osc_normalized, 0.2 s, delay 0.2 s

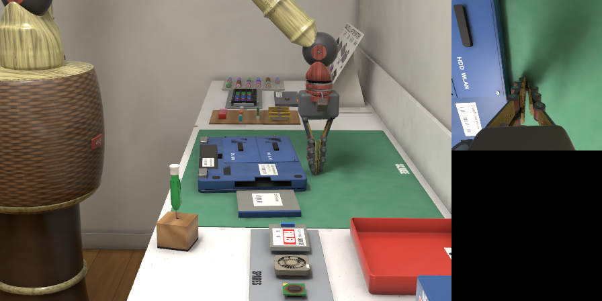R 768 28 23, 0 0 -100, 97 26 0, 4. Base. Camera 939 -1522 511, -24 93 -28, 97 25 -1

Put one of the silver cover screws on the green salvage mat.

[0.003, -0.002, -0.002, 0.000, 0.000, 0.000, 0.79, 0.000, 0.000, 0.000]
